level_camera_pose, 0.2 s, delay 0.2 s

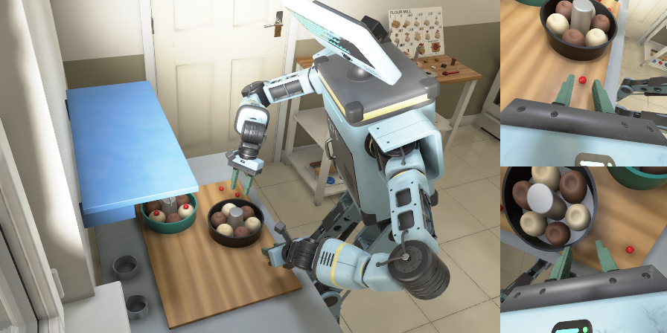R 25 958 1141, -16 95 -28, -84 2 54, 43. L 127 986 896, -38 63 68, 87 0 49, 33. Base. Camera 1052, 4 60 80, 100 -6 0
R506740535484595472416502554043 L532746474462563568587500549033 B500500500

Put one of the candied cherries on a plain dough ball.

R500742549474582449412502547033
